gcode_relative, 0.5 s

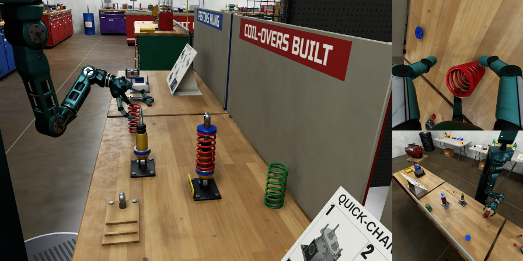R 469 -24 106, 45 -38 -81, -62 52 -59, 94, tips 0 -55 152, 48 28 153, -48 28 153. Base. Camera -209 -1233 566, 60 71 -38, 77 -64 3

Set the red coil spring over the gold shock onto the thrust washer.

G91 G1 X0.0 Y0.0 Z0.0 A0.0 B0.0 C0.0 S74.5
M100 (index) -14.4 -8.3 0.7
M100 (middle) 15.0 -8.3 0.7
